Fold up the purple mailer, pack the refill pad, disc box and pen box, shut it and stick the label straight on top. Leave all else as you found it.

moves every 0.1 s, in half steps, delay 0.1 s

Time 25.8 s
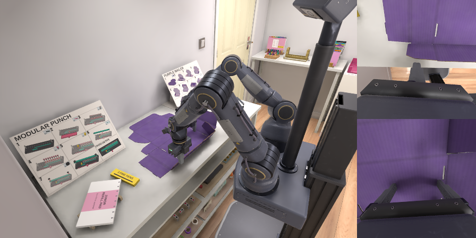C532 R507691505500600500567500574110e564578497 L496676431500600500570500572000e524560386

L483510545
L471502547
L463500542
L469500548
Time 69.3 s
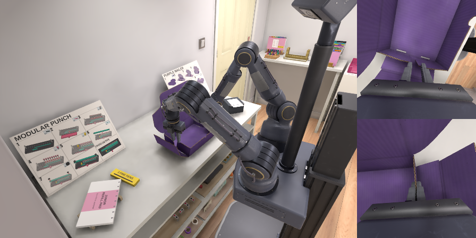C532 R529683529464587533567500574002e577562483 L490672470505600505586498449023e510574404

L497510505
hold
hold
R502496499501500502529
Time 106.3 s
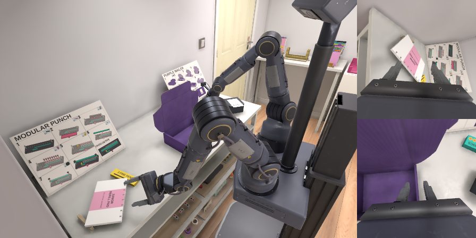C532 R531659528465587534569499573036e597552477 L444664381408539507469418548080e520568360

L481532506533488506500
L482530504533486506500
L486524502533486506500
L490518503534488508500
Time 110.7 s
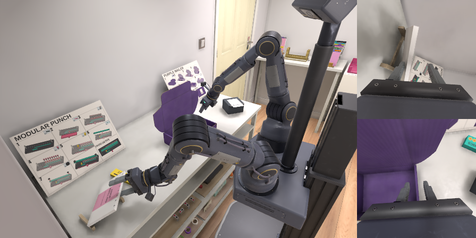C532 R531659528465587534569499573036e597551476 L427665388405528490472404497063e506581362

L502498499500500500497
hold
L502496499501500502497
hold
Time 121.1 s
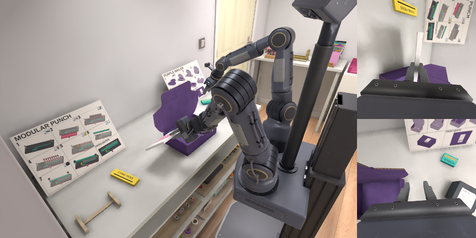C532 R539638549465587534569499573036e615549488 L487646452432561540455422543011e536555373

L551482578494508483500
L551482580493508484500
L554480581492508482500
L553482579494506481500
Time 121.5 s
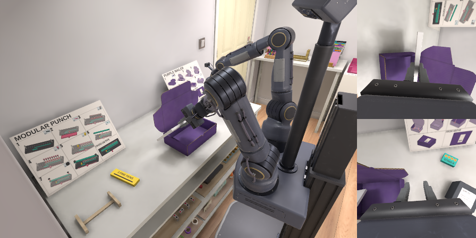C532 R539638549465587534569499573036e615549488 L498643469443573539447432551011e532556380

L551484574494506483500
L548492575496506482500
L536508577496506480500
L516534568497504484500
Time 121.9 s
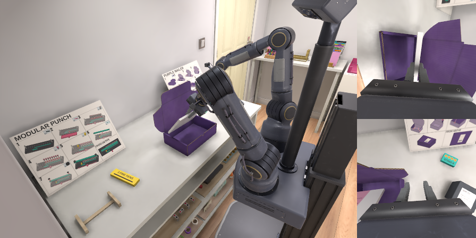C532 R539638549465587534569499573036e615549488 L508640484454581537441441556011e526559392

L491564549
L477580533
L477574520
L483556514e477532533
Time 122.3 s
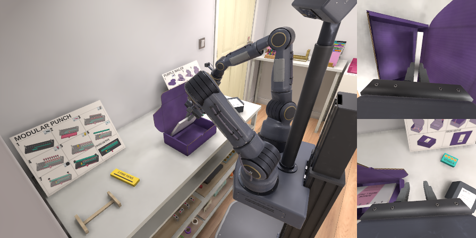C532 R539638549465587534569499573036e615549488 L507655497461585536438447558011e518567407

L490540508
L494526502500500500540
L496514501500500500540
L496512499498500501540
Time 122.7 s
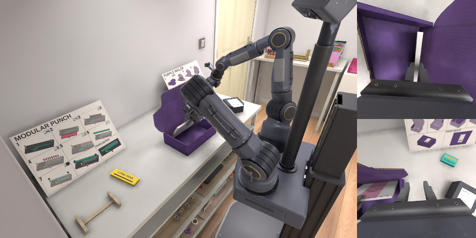C532 R539638549465587534569499573036e615549488 L504663499461584537438446557011e515572412

L496512499498500501540
L498512501498500501540
L501520497497500499528
L508530491497500497500
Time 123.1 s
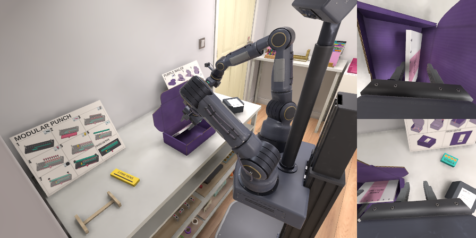C532 R539638549465587534569499573036e615549488 L504666500461585536438447558064e514573414

L512542486494500494500
L516550484491500490500
L518554484489500487500
L517552486487500485500
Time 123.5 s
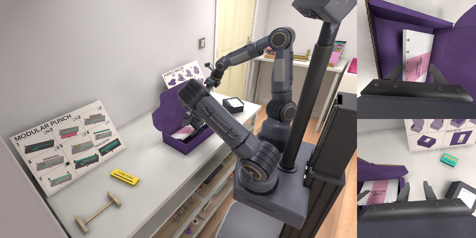C532 R539638549465587534569499573036e615549488 L506676497466589531435454561070e512577417

L515548487484500482500
L513538489483500480500
L510526491483500480500
L510516491484500484500
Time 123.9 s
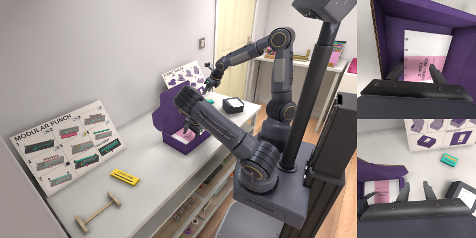C532 R539638549465587534569499573036e615549488 L509686495479596520430471565070e508584420

L511510488487500487500
L511506490493500492500
hold
L503500497
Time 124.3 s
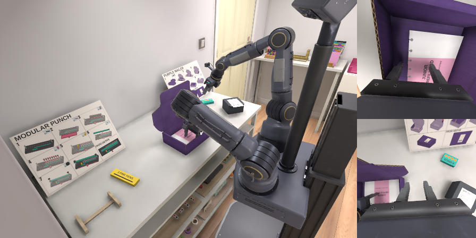C532 R539638549465587534569499573036e615549488 L511688493487598512428482567070e505588421

hold
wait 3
L499500496
R501498496
L499500496
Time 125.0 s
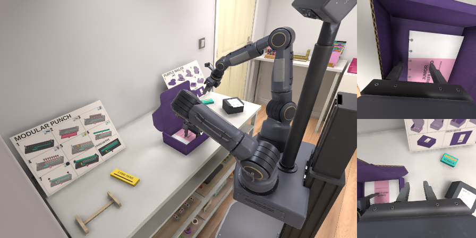C532 R539638549465587534569499573036e615549488 L511688493487598512428482567070e505589421

R501498497
hold
R503500501499498498528 L500494500
R504512518498486492500 L497472503
R507526540496474487500 L493446504501500502500
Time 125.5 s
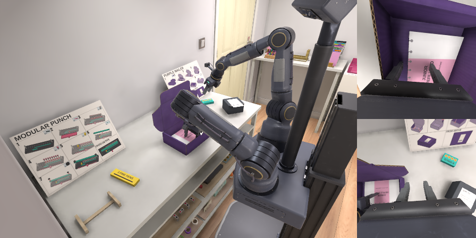C532 R539638549466588534568499573036e615549488 L510688493487598512428482567070e505589420

R512538561495470485500 L491422505509508508500
R514548575495466485500 L491406499521518512500
R515550579497466484500 L493422466525520517500
R518550580497468484500 L495446434525520517483
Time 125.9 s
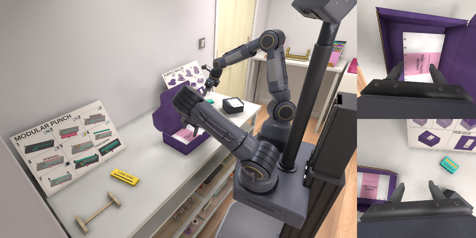C532 R541646562469592523550495586064e607553500 L509673494483596521434473570070e507580412

R517550583496468482500 L497468413523522520500
R516550581497468484500 L497486406521522520500
R517552583495468485500 L491490400519522521500
R517550583495468485500 L483488402518522522500
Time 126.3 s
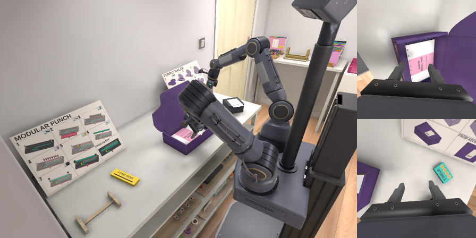C532 R544658580477596513527493596064e598564515 L507665477474587541451452573056e514567390

R517550583496468482500 L471486406516522522500
R516548581497468484500 L461484414512524523500
R516544575498470486500 L454484418507524523500
R512536563498472486500 L454484429504522520500
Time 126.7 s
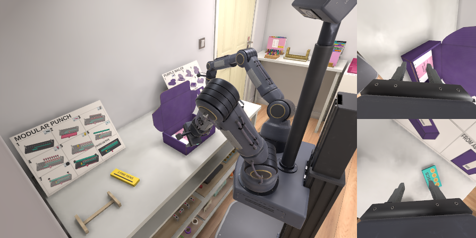C532 R547669598487599504502496600064e591582532 L501662457468577556473436572053e527560370

R509528554499472485500 L445484429498524520500
R509526546497470484500 L433484425490526522500
R507516529498476488500 L427486425485526518500
L423492432479526513500
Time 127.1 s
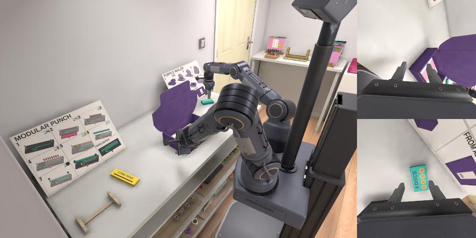C532 R550676610498600500479500598064e586605542 L489658441468573561497435576053e536559359

L417498439475524508500
L414510448472522503500
L407518459469522502500e438524522
R502498499 L403524468468520500500
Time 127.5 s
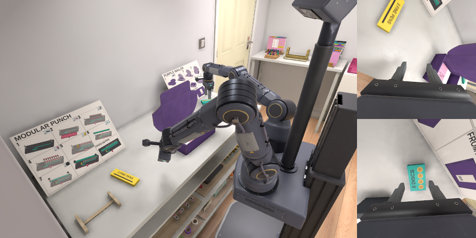C532 R550677612500600500475500597064e586608543 L471658429474581553516450585053e534558363

L407530478470518497500
L408534488469518495500
L410538496469518495500
L408542503468520493500
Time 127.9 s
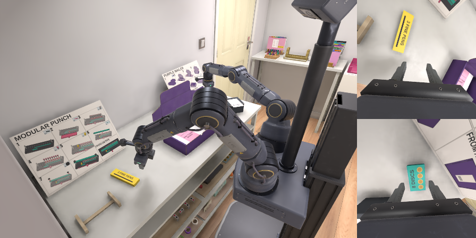C532 R550677612500600500475500597064e586608543 L451664424483592536528470591053e518566371

L413542505470518491500
L422538506472518490500
L435532507472518490500
L451524503472518490500
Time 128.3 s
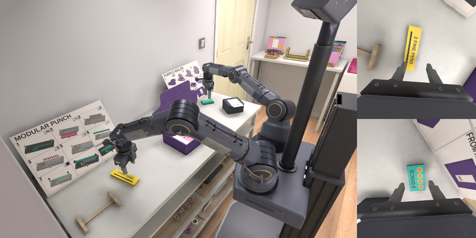C532 R550677612500600500475500597064e586608543 L432674425494599516540488591053e500582385

L472514503479514492500
L489504499
hold
hold
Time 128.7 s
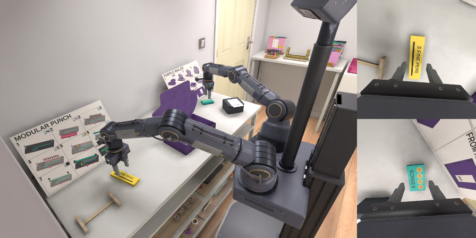C532 R550677612500600500475500597064e586608543 L425678426501600501548499587053e494595396

R501502497 L502504499
R499526498 L503526497500502500500
R500550500500500500497 L504550494500502500497
R502554499 L503554495
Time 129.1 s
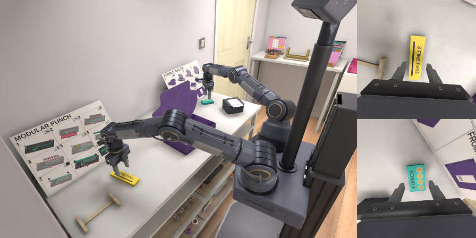C532 R550679612500600500475500597064e586609543 L425680425500600501549499587053e493596396

R502544499500500500496 L502544499500500500496
R501528497 L502528499
R501514497501500502497 L501514497500500500497
L501504497
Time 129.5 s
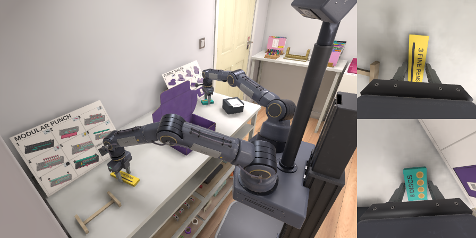C532 R550690612501600499475501597060e585614544 L425690425500600501549499587049e491600396

R503500497500500500497 L501500497501500502497
hold
L502498499500500500497
R501500497
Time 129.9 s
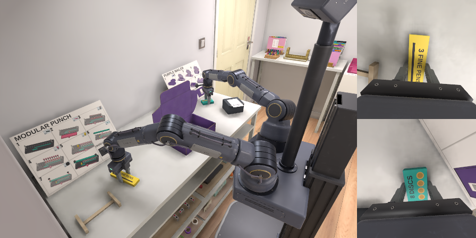C532 R550690612500600500475500597055e585614544 L425690425500600501549499587043e491600396

R501500497500500500497
R501500497500500500509
R501498497500500500497
L504498499500500500496
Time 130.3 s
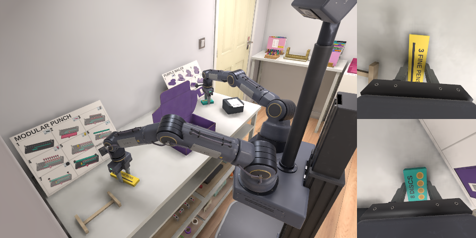C532 R550690612500600500475500597052e585614544 L425690425500600501549499587042e491600396

L504498499500500500509
hold
hold
hold
hold
